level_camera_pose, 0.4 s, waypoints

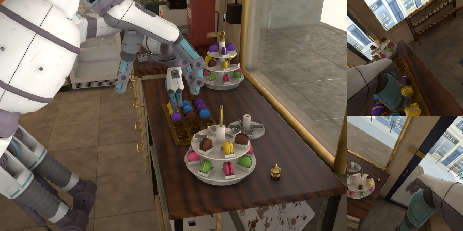R -42 261 618, -1 100 0, 100 1 3, 119, tips 21 -14 152, 30 130 154, 6 130 155. L -22 658 1294, 0 100 0, -18 0 98, 15, tips 21 -33 153, 23 -83 155, 9 -54 93. Base. Camera 1563, -2 47 88, 100 4 0
R490565405499600500600501503119t500500500i500500500m500500500 L495664574500600500482500598015t500500500i500500500m500500500 B500500500

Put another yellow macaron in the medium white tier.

R490565404 L495664574500600500482500598010t500496500i501505500
